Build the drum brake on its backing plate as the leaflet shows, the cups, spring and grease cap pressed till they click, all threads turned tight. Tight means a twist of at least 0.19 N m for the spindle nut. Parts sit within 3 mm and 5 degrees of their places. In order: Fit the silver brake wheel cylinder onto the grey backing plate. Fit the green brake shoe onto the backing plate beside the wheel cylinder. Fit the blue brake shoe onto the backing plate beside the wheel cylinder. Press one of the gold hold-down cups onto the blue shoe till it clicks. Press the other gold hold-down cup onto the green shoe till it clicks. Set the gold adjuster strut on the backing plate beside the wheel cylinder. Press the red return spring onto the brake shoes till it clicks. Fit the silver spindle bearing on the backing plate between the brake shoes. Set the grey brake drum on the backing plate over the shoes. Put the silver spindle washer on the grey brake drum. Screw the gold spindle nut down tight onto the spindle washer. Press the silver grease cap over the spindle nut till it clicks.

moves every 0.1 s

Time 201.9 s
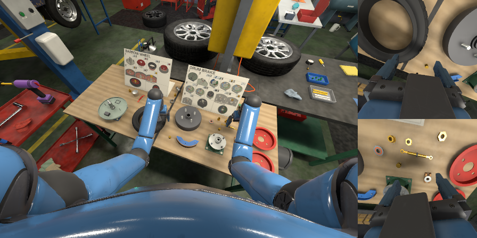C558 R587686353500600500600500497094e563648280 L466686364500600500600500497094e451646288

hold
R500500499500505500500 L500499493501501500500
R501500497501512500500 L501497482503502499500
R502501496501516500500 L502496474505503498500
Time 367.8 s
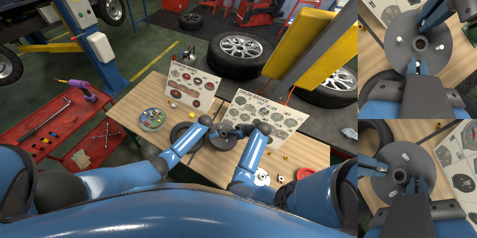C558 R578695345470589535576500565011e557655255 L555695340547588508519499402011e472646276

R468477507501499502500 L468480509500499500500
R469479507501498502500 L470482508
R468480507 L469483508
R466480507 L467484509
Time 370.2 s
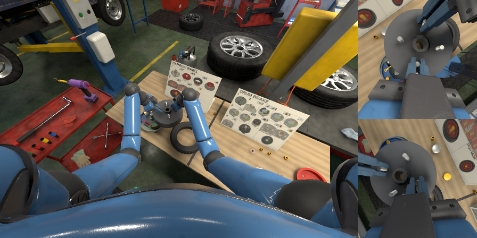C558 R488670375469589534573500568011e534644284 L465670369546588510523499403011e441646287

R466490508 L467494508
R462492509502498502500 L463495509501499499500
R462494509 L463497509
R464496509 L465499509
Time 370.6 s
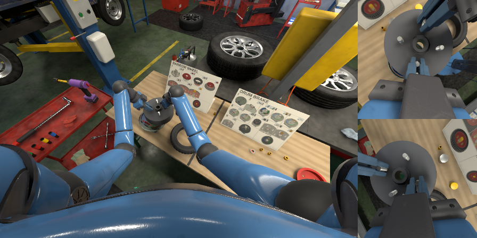C558 R472671380469589534573500568011e526639290 L449671374546588511523500403011e435643292

R468497507 L469500508500499499500
R472497506 L473501506
R478496504501498502500 L479499504
R484494502 L485497502
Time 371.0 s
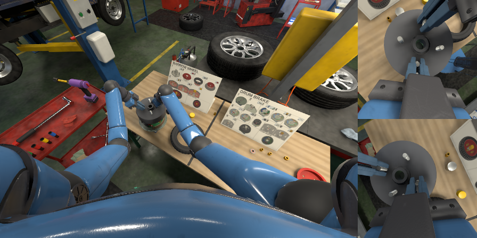C558 R460675384468589533572500569011e520632295 L437674378547588510524499403011e431640296

R492491499 L493495499501499500500
hold
hold
R503492496502498501500 L505496496501498499500
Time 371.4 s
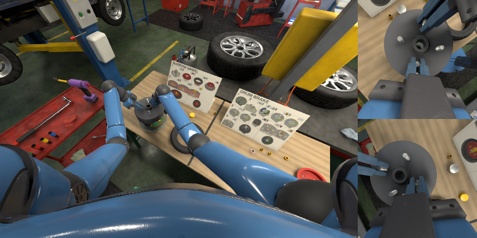C558 R457675385468589533572500569011e518631296 L434675379546588511524499403011e429639296

R504497497 L506501495502498499500
R504503496502498501500 L505507495
R502507497 L503511496
R501510497 L502513497
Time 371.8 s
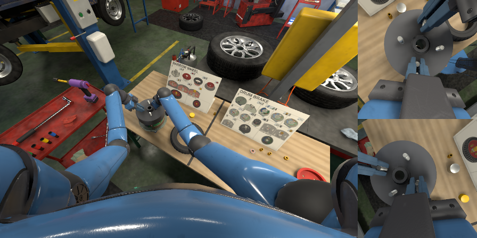C558 R458681385468589534571499570011e519632296 L435681379546588512525500403011e430641294

R501509497 L502513497
R501507497 L502510496501499499500
R501503496 L502507496
R501499496 L503503496
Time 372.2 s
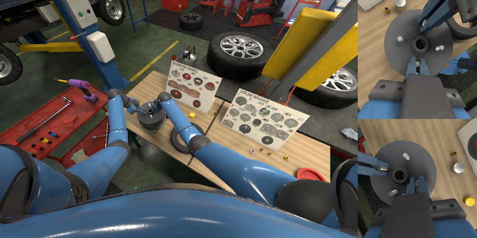C558 R458689385468589533571499570011e519632295 L436689378547588512526500403011e430642293

R501497497 L502500496
R501496497 L502499497
R501497498 L502500497
R501499497 L502503497
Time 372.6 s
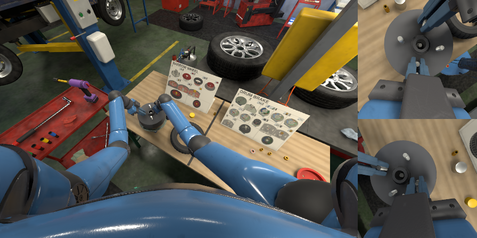C558 R458692385468588534571499570011e519632296 L435692379546588513526501403011e430642293

R502501497 L503504497
R501501497 L502504496
R501501497 L502504496
R501499497 L502503496
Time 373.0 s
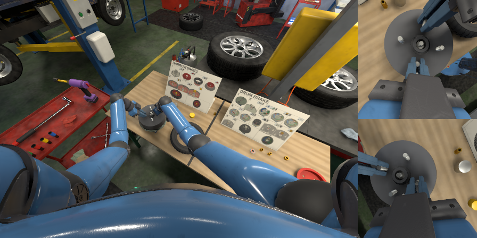C558 R458697385468589534571499570011e519631296 L435697378546588513526500403011e430642293

R502498497 L503501496
hold
L503495496
hold
hold
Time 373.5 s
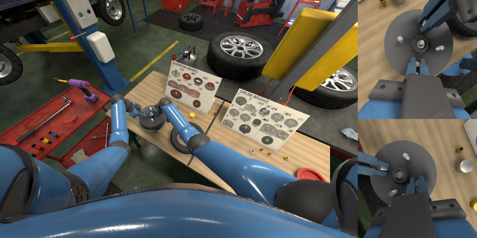C558 R458699385468588534571499570011e518630297 L436699379546588513526500403011e430642293

L503497497500500500512
L503496497
R501491497 L503495496501499499500
R500497498501499501512 L503494496
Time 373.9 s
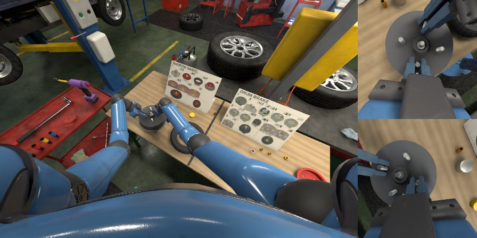C558 R458699385468589534571499570011e518630297 L436698380547587514526501403023e430642294

R500496498 L499488493
R501494498 L494483491
L490479485500499502500
R502492498 L491478475500499504500
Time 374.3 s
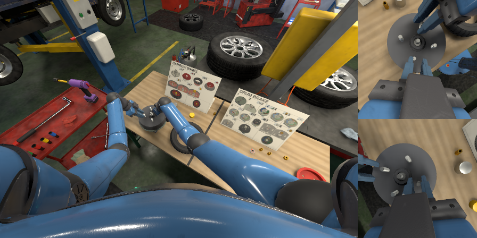C558 R457697386467588535571499570023e518630298 L433690375545588514527502404023e430643291

R507490493 L499482464501498506500
R511482491500500501500 L507488459501498508500
R522482485499502501500 L510492463500498508500
R531487481497503500530 L509493468500498507500
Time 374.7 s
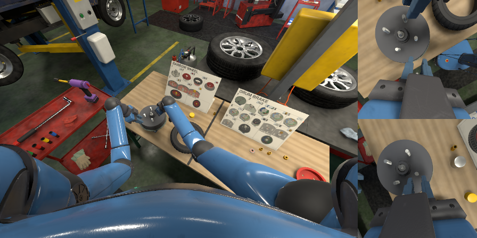C558 R464690381467588534572500569030e522636294 L434685361534592518530507405023e434651278

R532496482496504500500 L508493467501498507500
R532503485496505500500 L507493465501498507500
R534505483496506500500 L507493466501498507500
R537505481496507500500 L506493469501498506500
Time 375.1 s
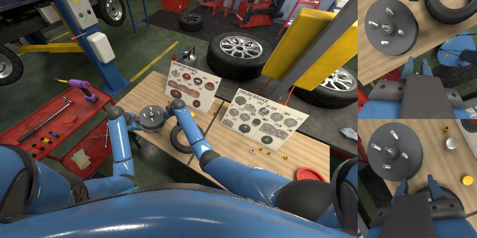C558 R479691374469590532577504563053e531644285 L438682345523595521532513406023e440655262

R535505482496506500500 L507492468501499507500
R533504485496506500500 L508491465501498507500
R534505484496506500500 L508492467501498507500
R536505481496506500500 L506492470501498506500
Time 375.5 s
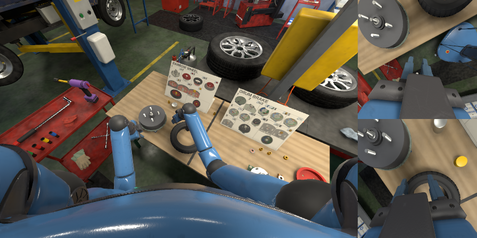C558 R494693366472591529583508555053e538650276 L441678331512597523533518407023e443656248

R534505481496506500500 L506492468501498506500
R531504483496506500500 L507492466501498507500
R532504483496506500500 L506493472501498506500
R534504481496506500500 L504495482501499504500
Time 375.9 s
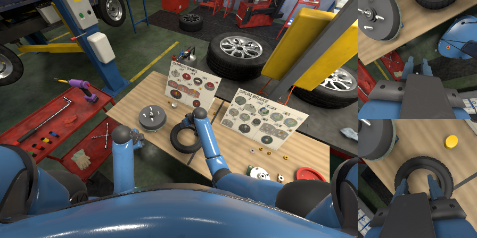C558 R509695358474593526588512547053e544653268 L443675319502597526534523409023e443655234

R534505481496507500500 L502497491
R535506481496507500500
R540506479496507499500
R544506475495508499500
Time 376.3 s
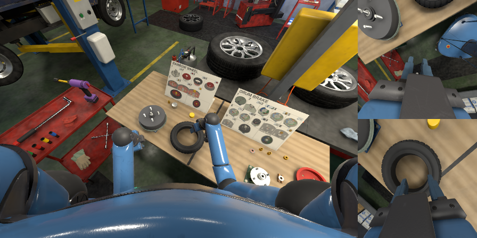C558 R526697349477594523592514536053e549655258 L444674317502597526534524409023e443655231

R547506473495509500500 L500500500
R548506473495509500500
R548506474495509499500
R546506475496509499500
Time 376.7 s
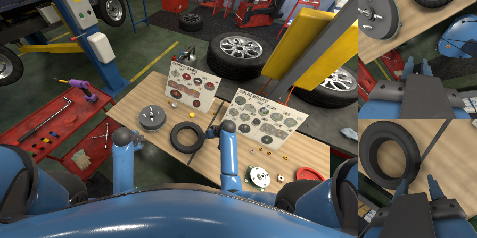C558 R547700338479596519596516522053e551656249 L444674317502597526534524409023e443655232

R542505479496508499500
R537504482496507498500
R536504483496507498500
R537504482497508499500
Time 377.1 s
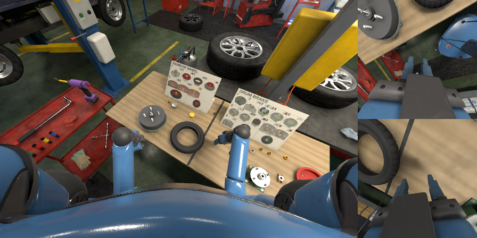C558 R564702329483597516598516510053e551656244 L444674317502597526534523409023e443655231

R542504480496508499500
R547505478496509498500
R550505478496509498500
R550505477495509498500
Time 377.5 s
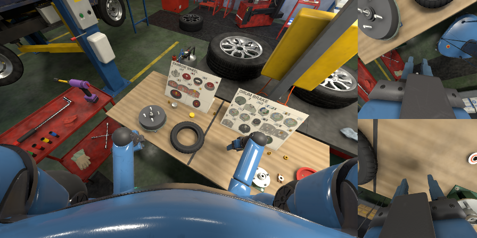C558 R584704319486598513599515496053e550656244 L444674317502597526534523409023e443655232

R550505478495510498500
R548505478496510498500
R543504480497508497500
R537504482497507498500
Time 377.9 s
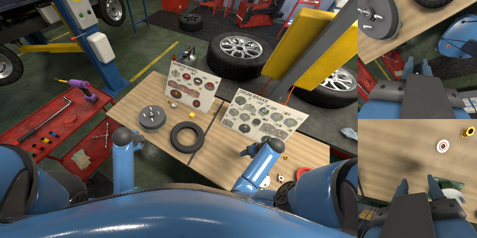C558 R604706310490599510598512482053e553656247 L444674317502597526534523409023e443655231

R536504482497507498500
R539504481497507497500
R540505479497508498500
R539505479497508498500
